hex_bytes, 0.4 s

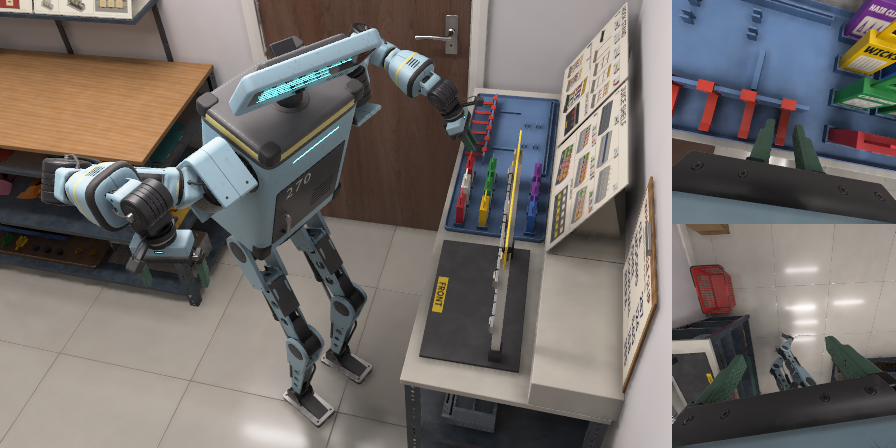R -421 1013 898, -1 100 0, -99 -1 10, 110. L 294 1391 1714, 44 89 -12, -28 0 -96, 26. Base. Camera 1448, -7 70 71, 100 10 0

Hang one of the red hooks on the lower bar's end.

8008008008008008000007FB8089A67FC7E581EC3A800800800
